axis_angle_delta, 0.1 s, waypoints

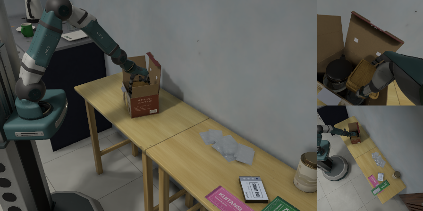R 487 341 179, -8 24 -97, 96 29 0, 59, tips 15 -4 124, 15 97 126, 7 44 64. Base. Camera 550 -1075 923, 2 85 -53, 100 -3 -1

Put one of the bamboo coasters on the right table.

position: -0.5 -0.6 3.1; rotation: -0.52 0.80 0.31 0.1; gripper: 4.5; thumb: 0.0 1.2 0.1; index: 0.0 -1.2 0.2; middle: 0.0 0.0 0.0
base: 0.0 0.0 -0.1
